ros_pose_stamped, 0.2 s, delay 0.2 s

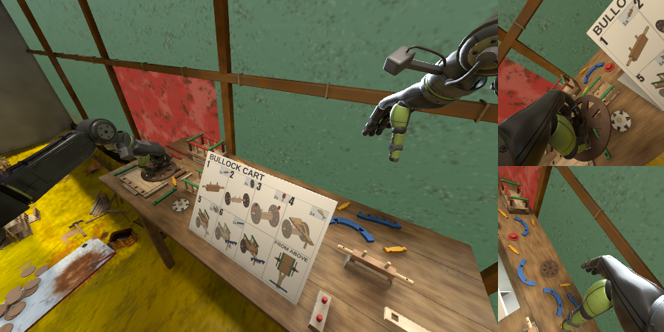R 498 -262 384, 0 0 -100, 100 0 0, 96, tips 15 -12 123, 21 106 124, 4 106 125, -13 107 122, -28 104 102. L 597 373 190, 9 7 -99, -81 59 -3, 10, tips 17 -29 107, 18 -63 108, 6 -44 63, -10 -42 56, -22 -42 50. Base. Camera 109 6 580, 81 7 -58, 8 -100 0
right_pose: {position: {x: 0.4982, y: -0.2615, z: 0.3839}, orientation: {x: -0.707, y: -0.707, z: 0.001, w: 0.001}}
right_gripper: {position: 0.0960}
right_thumb: {thumb_x: 0.0149, thumb_y: -0.0120, thumb_z: 0.1231}
right_index: {index_x: 0.0211, index_y: 0.1056, index_z: 0.1242}
right_middle: {middle_x: 0.0039, middle_y: 0.1063, middle_z: 0.1253}
right_ring: {ring_x: -0.0125, ring_y: 0.1067, ring_z: 0.1216}
right_little: {little_x: -0.0281, little_y: 0.1044, little_z: 0.1022}
left_pose: {position: {x: 0.5965, y: 0.3728, z: 0.1897}, orientation: {x: -0.454, y: 0.889, z: 0.010, w: 0.057}}
left_gripper: {position: 0.0096}
left_thumb: {thumb_x: 0.0173, thumb_y: -0.0294, thumb_z: 0.1067}
left_index: {index_x: 0.0176, index_y: -0.0634, index_z: 0.1080}
left_middle: {middle_x: 0.0063, middle_y: -0.0445, middle_z: 0.0629}
left_ring: {ring_x: -0.0099, ring_y: -0.0423, ring_z: 0.0558}
left_little: {little_x: -0.0218, little_y: -0.0420, little_z: 0.0504}
base: {forward: 0.0000, left: 0.0000, turn_left: 0.000}

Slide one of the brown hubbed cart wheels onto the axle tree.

right_pose: {position: {x: 0.4981, y: -0.2600, z: 0.3843}, orientation: {x: -0.707, y: -0.707, z: 0.000, w: 0.000}}
left_pose: {position: {x: 0.5964, y: 0.3742, z: 0.1893}, orientation: {x: -0.454, y: 0.889, z: 0.010, w: 0.057}}
left_gripper: {position: 0.0000}
left_thumb: {thumb_x: 0.0182, thumb_y: -0.0410, thumb_z: 0.1010}
left_index: {index_x: 0.0199, index_y: -0.0505, index_z: 0.1015}
left_ring: {ring_x: -0.0100, ring_y: -0.0425, ring_z: 0.0556}
left_little: {little_x: -0.0215, little_y: -0.0420, little_z: 0.0503}
base: {forward: -0.0002, left: -0.0028, turn_left: 0.012}
